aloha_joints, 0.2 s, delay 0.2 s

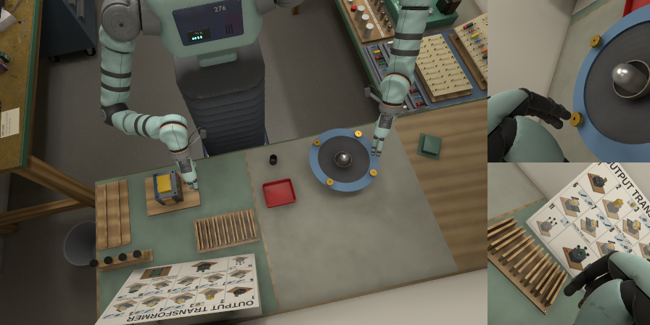R joints 24 31 -34 120 50 -112 85, 429 -149 173, 0 0 -100, 100 0 0, 28, tips 13 11 104, 13 67 105, 5 37 62. L joints 90 91 -135 102 -24 0 106, 422 462 170, 11 18 -98, -86 52 0, 78, tips 12 6 105, 18 -85 105, 3 -84 105. Torso joints 382. Base. Camera 778 4 1097, -38 1 -93, 19 98 -7
[1.578, 1.593, -2.350, 1.773, -0.422, 0.007, 1.848, 0.97, 0.012, 0.006, 0.105, 0.018, -0.085, 0.105, 0.003, -0.084, 0.105, 0.417, 0.547, -0.591, 2.096, 0.868, -1.946, 1.481, 0.35, 0.013, 0.011, 0.104, 0.013, 0.067, 0.105, 0.005, 0.037, 0.062, 0.382, 0.000, 0.000, 0.000]

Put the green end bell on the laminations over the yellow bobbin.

[1.593, 1.589, -2.366, 1.778, -0.418, 0.000, 1.852, 0.97, 0.012, 0.006, 0.105, 0.018, -0.085, 0.105, 0.003, -0.084, 0.105, 0.414, 0.553, -0.588, 2.097, 0.869, -1.940, 1.477, 0.35, 0.013, 0.011, 0.105, 0.013, 0.067, 0.105, 0.005, 0.037, 0.062, 0.382, 0.000, 0.118, -0.002]
